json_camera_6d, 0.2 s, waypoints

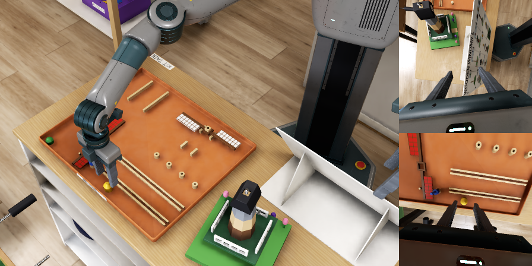R -268 125 1417, 0 64 77, 73 52 -44, 51. L 422 103 1107, -20 55 81, 48 -67 57, 80. Base. Camera 2042, 1 -64 -77
{"right": {"position": [-0.268, 0.125, 1.417], "rotation": [0.679, -0.564, 0.470, 0.734, 0.520, -0.437], "gripper": 0.051}, "left": {"position": [0.422, 0.103, 1.107], "rotation": [-0.854, -0.504, 0.130, 0.480, -0.668, 0.568], "gripper": 0.080}, "base": [0.000, 0.000, 0.000]}

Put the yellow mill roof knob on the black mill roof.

{"right": {"position": [-0.274, 0.134, 1.429], "rotation": [0.679, -0.559, 0.476, 0.734, 0.523, -0.433], "gripper": 0.051}, "left": {"position": [0.422, 0.103, 1.107], "rotation": [-0.854, -0.505, 0.128, 0.481, -0.668, 0.568], "gripper": 0.080}, "base": [0.000, 0.000, 0.000]}
